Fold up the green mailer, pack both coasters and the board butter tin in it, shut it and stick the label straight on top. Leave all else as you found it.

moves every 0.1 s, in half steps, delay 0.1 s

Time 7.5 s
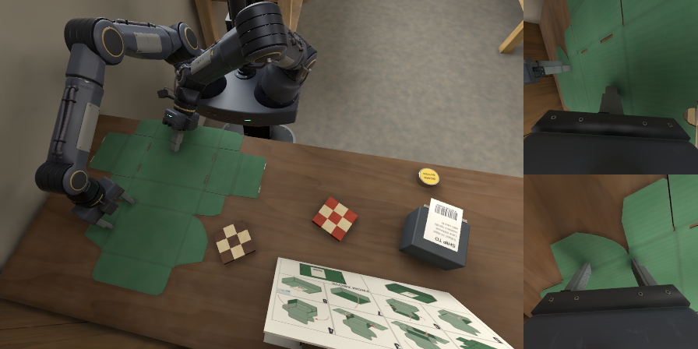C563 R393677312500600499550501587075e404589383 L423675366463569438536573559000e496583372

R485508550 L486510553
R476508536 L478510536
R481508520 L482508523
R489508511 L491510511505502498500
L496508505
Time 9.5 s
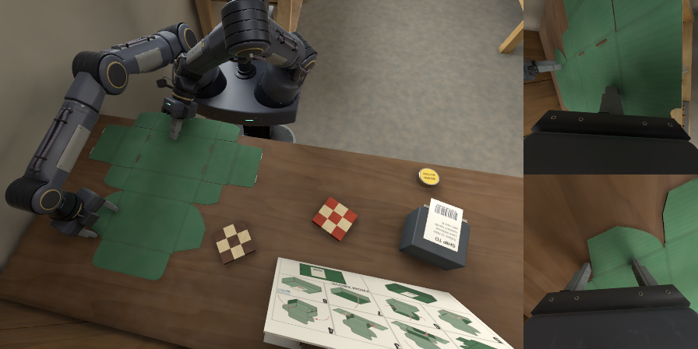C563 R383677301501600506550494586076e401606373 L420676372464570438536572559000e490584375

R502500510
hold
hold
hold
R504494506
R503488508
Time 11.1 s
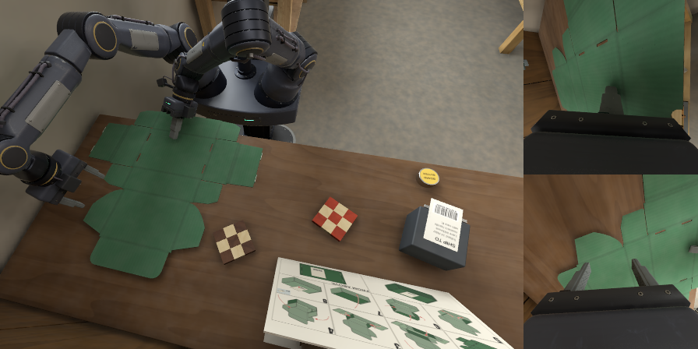C563 R385649318508599513541485590076e399586388 L420676373463570439537572560000e490584375

R506478533500494494500
R502496505501498498500
R495520461501506507500
R490538426499510513500
R492548425493510512500
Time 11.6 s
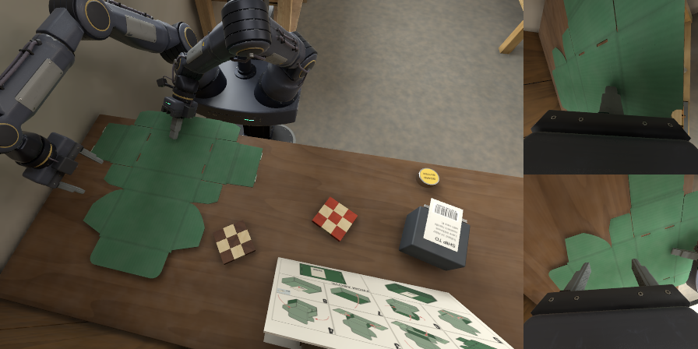C563 R385648317508599513540485590076e400590383 L420676373463570439537571560000e490584375

R493550445485508511500
R493550456478506510500
R494548456479506509500
R496528472487504505500
hold
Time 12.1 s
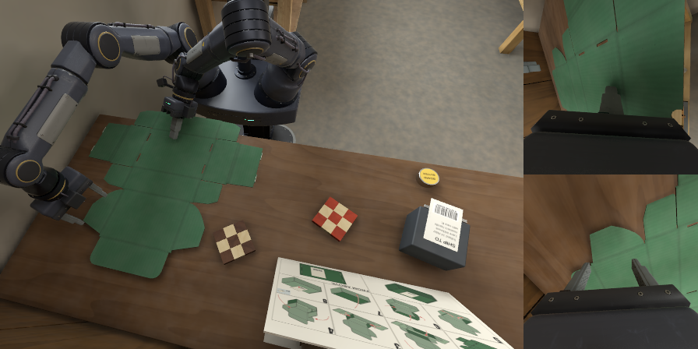C563 R383662303500600499546501589076e401595379 L420676373463570439537571560000e490584375

hold
hold
R499518497504502500500
R496536494510504498500 L502512496
R493544495512504498500 L502514496
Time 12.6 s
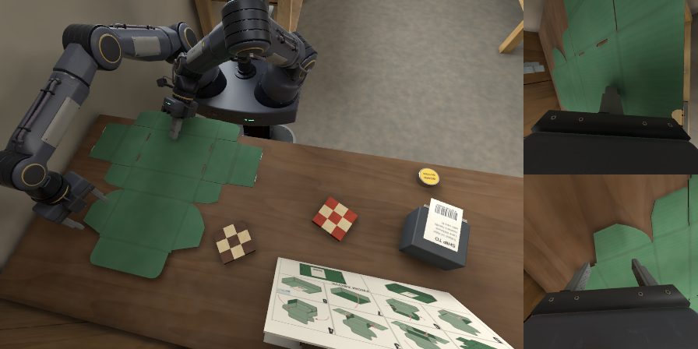C563 R383665302500600500548500588076e401599377 L420676373463570439537571560000e490584375

R494544498512504498500
R498542499510504498500
R501540503510504498500
R503524508
R502508512
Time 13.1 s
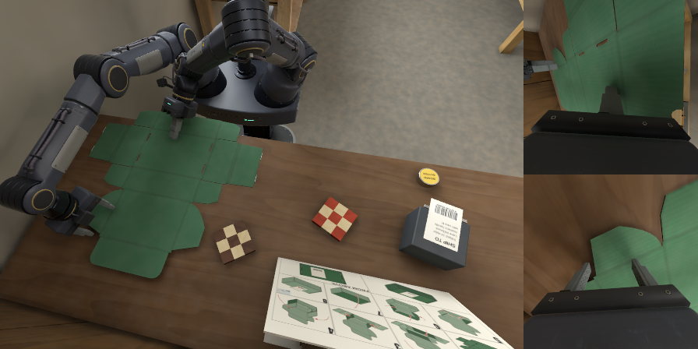C563 R382677302502599510551490586076e400610371 L420676373463570439536571560000e490584375

R503500514
R503500514
hold
hold
R501494507
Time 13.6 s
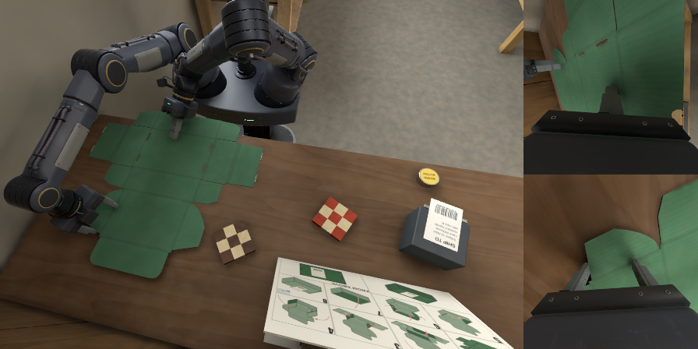C563 R382677303502600509551491586077e400606373 L420676373463570439536571560000e490584375

R501486507
R502476510
R503464512
R504448521504496500500
R505436530507492499500
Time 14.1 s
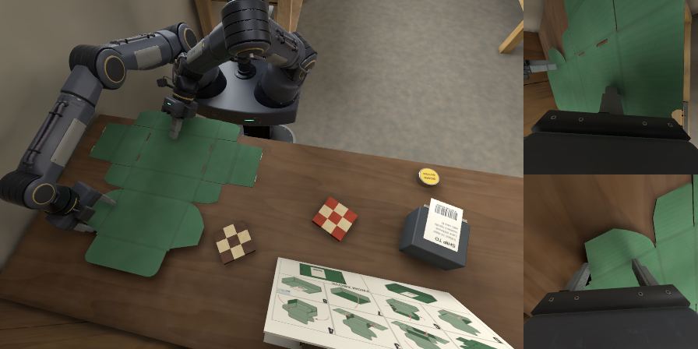C563 R382668305502600509550491586078e401602375 L420676373463570439537571560000e490584375

R508432542508492497500
R510434554509490495500e492454534
R509444560510488487500
R507456560509484480500
R507468560506482476500
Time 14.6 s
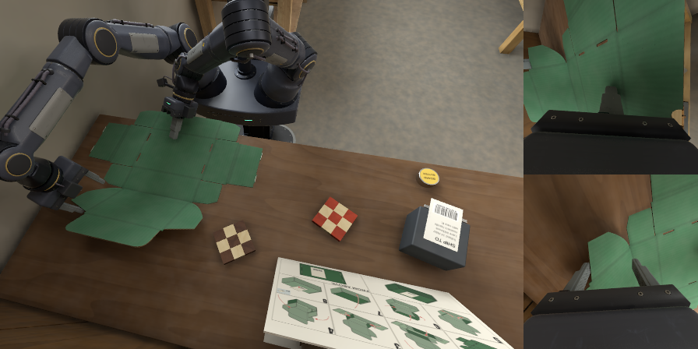C563 R383652317508599513539484591077e398590384 L420676373463570439537572560000e491584375

R507478560500482474500
R508494553489484474500
R509506545481484479500
R508514527476490485500
R507518509476494490500
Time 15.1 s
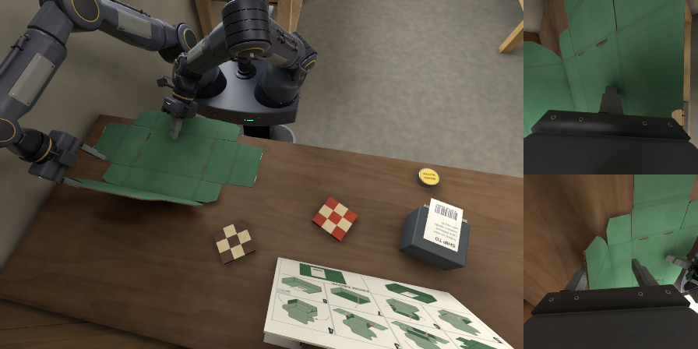C563 R385651328525597506523488596076e390579400 L420676373463570439537572559000e491584375

R504518500477496493500
R504516500479496493500
R504510502486498496500
hold
hold
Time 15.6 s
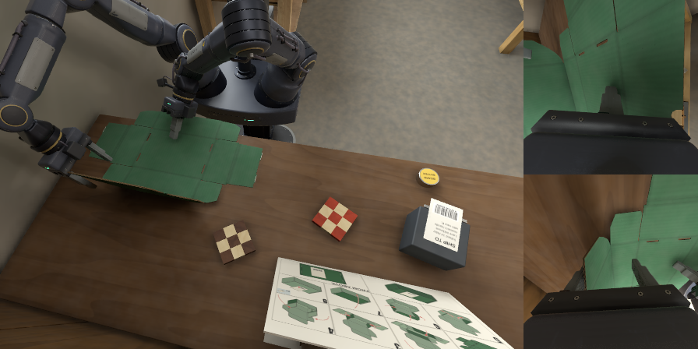C563 R386655328531595490520503598076e388577406 L420676373463570439537571560000e491584375

hold
R502500501500500500460
R502500501500500500460
R502498501500500500460
R501498503500500500460
R501500503500500500460
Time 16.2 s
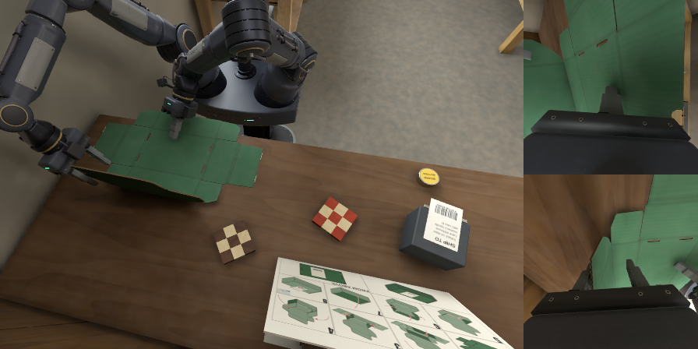C563 R386655328531595491520503598042e388577406 L420676373463570439537571560000e491584375

R501500503500500500460
R501500503500500500463
hold
hold
hold
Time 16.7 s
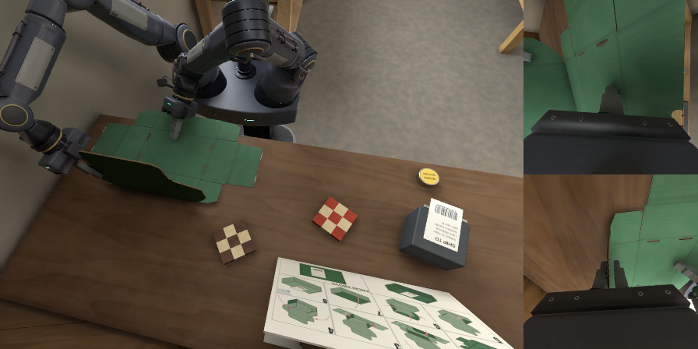C563 R386655328531595491520503598002e388577406 L420676373463570439537571560000e491584375

hold
hold
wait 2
R501474503504498500500 L502512496
R503448508510498498500
R506438518514500497500
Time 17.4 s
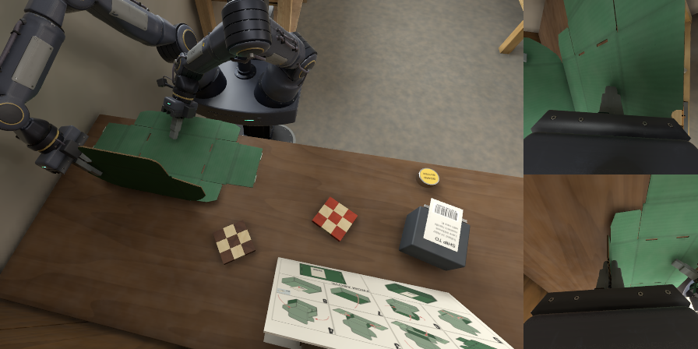C563 R386648329532595494520499598002e388577406 L420676373463570439537571560000e491584375

R507440529514500497500 L502512496
R510450539516500498500
R510456548517498496500
R512468555517498496500
R514480560514498497500
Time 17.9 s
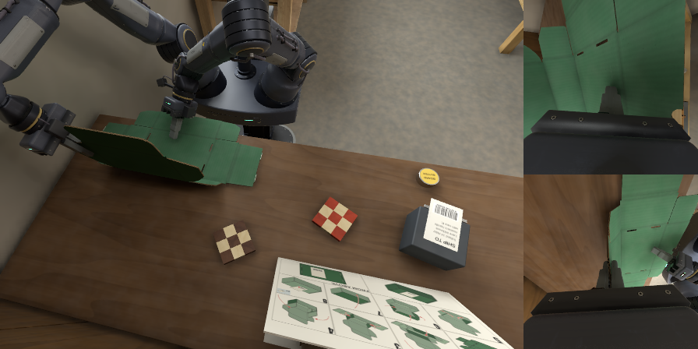C563 R388637339534594504520489597002e390573411 L420676373463570439537571560000e491584375

R513496566507500499500
R516508574500500500500
R517520579490498502500
R518530581483498504500
R516544576481498505500
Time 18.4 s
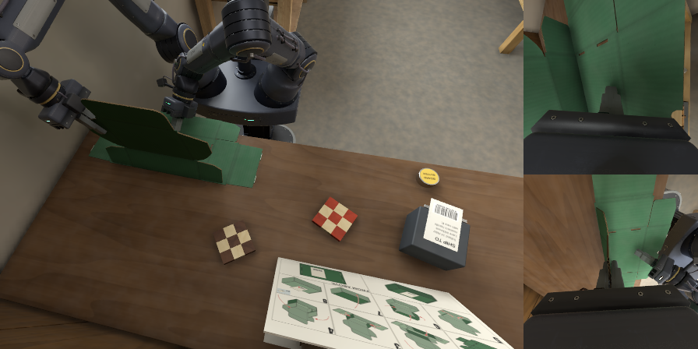C563 R392641359532595492520501598002e392565433 L420676373463570439537572559000e491584375

R512552564481498505500
R508548547483500504500
R506542531490500502500
R503538519
hold
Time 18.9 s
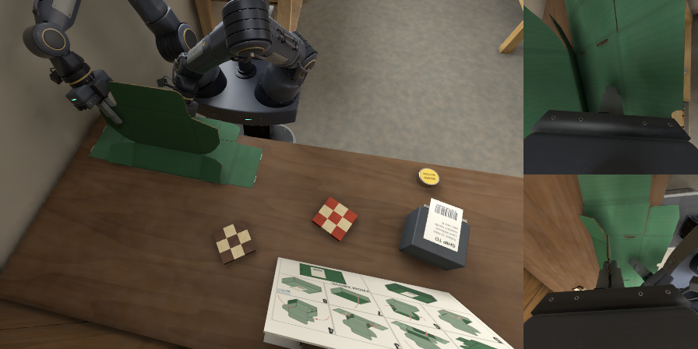C563 R394646367528593477520517596002e394563450 L420676373463570439536572559000e491584375

hold
hold
hold
hold
R500520504
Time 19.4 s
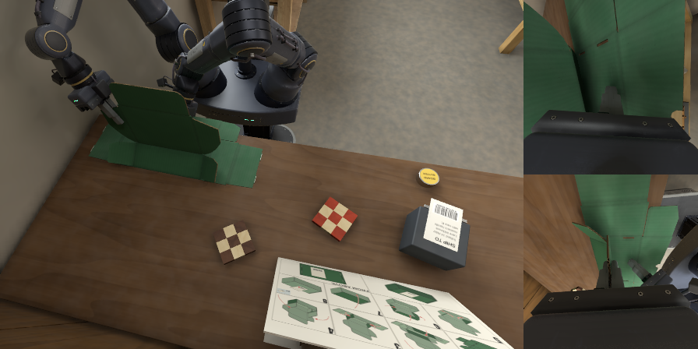C563 R394647367529593479520516597002e394563449 L420676373463570439536572559000e491584375

hold
hold
hold
hold
hold
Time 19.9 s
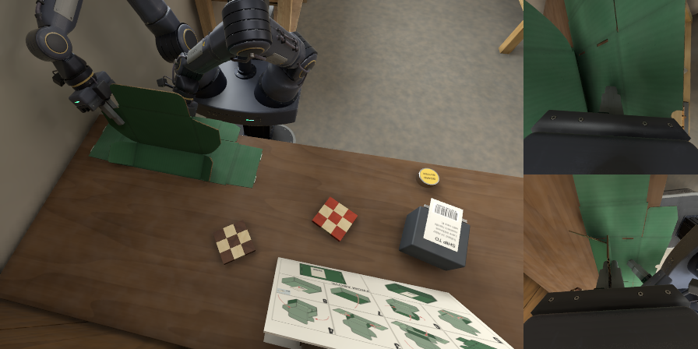C563 R394648367529594480520515597002e394563449 L420676373463570439536572560000e491584375

hold
R499508497507500499500
R493486475519500495500
R489462448533500494500
R484456424540500493500
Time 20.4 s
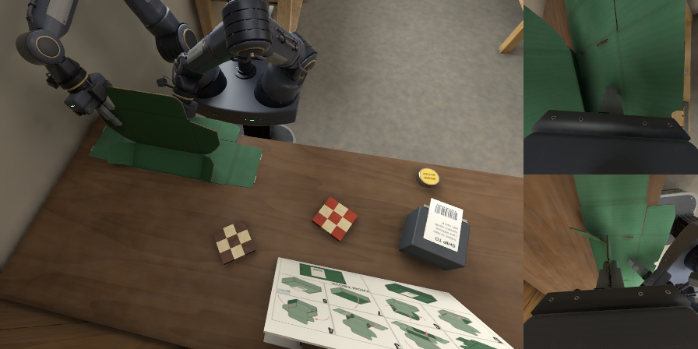C563 R392644362532595493520501598002e392564438 L420676373463570439536572560000e491584375

R483462411540500493500
R483478411535500493500 L504500502
R485494418531500494500 L506484507
R489502428528502496500 L506474511
R496504457515500500500 L504478510
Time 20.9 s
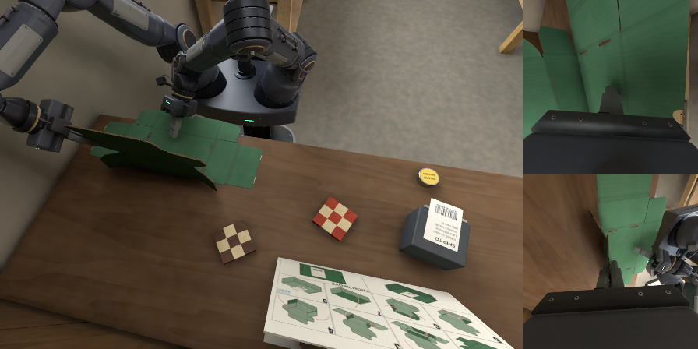C563 R387638339539589524519467592002e390581399 L420673374464571439537571560000e493582377

R501502487
R502498501499500502500
hold
hold
R502500501
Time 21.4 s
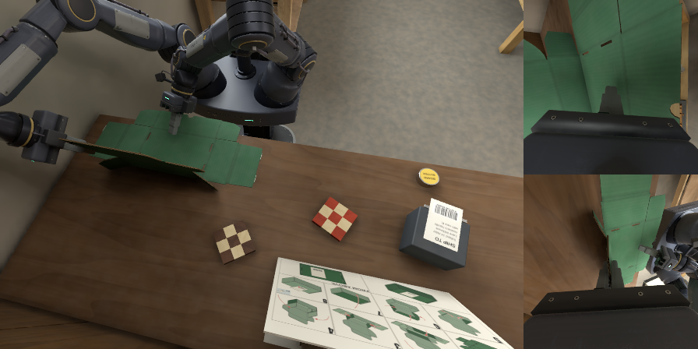C563 R387638337538589526519465592002e390583396 L420672374464571439537571560000e493581377

R502500501
R502502501 L502500501
hold
hold
R504500502500500500538 L502500501500500500540
L502500501500500500540
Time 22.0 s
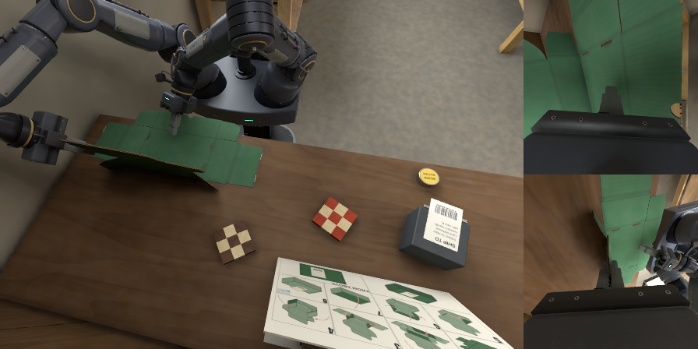C563 R387639337539589526519465592002e390583396 L420672374464571439537571560000e493581377

L502498501500500500540
L502498501500500500540
L501500503499500502528
hold
hold
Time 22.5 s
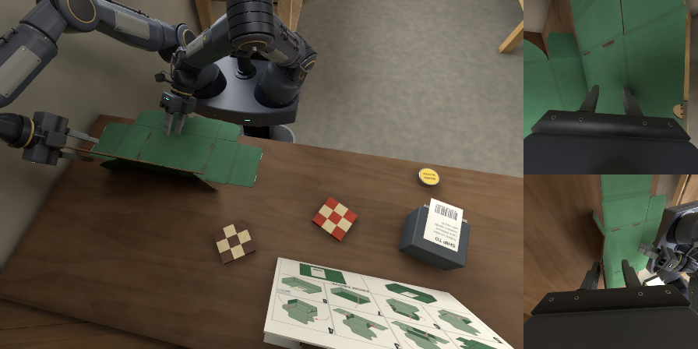C563 R387639337539588526519465592040e390583396 L420671374463570439536571560043e493581377

hold
R494496504500500504500 L505502504503500499500
R460492512497496516500 L512496512508496497500
R423486518493492527500 L523490518511490494500
R406482521491490531500 L526484522513488495500
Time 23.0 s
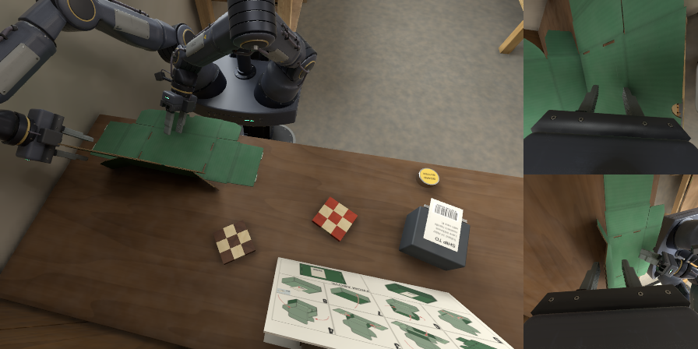C563 R376637339525594524520471594040e390582398 L423670376468575441535567566044e495580378

R410482527491488531500 L524484521513490495500e520492498
R457498549492476518500 L525486519513490495500
R506512572491460505500 L526488520513488495500
R537522576489446500500 L527490524513488495500
R553528566488436497500 L527494524513490495500
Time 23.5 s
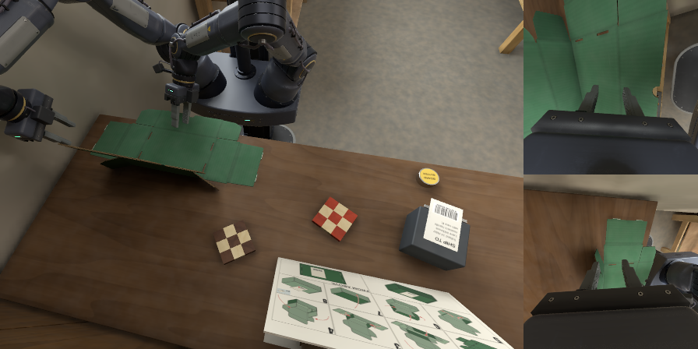C563 R370639353509598520494480598040e391571415 L429667381477582448531557576044e500577378

R568534544488432497500 L527498522513490495500
R578536526490430498500 L528502521513488495500
R583538513490430498500 L527506522513488495500
R582538506488434497500 L527510522512488497500
R580542506486432496500 L527514522512488497500
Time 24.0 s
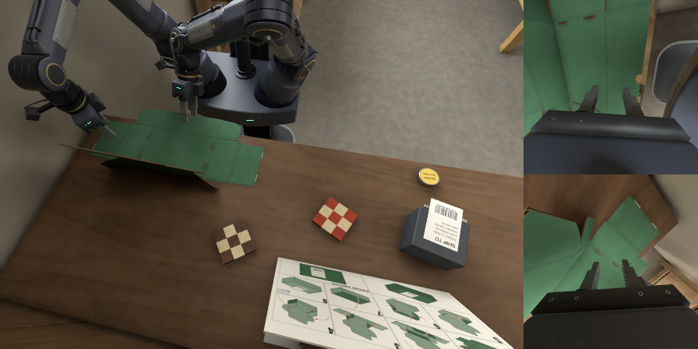C563 R393651360500599511429492570040e393565427 L437669388487590458524545586044e502576378

R576546504489432495500 L526516522515490495500
R565556499489434495500 L526518522515490495500
R557566494488436497500 L522518520513490495500
R547576492490450498500 L513510514
R537574490494472498500 L507502505503498499500
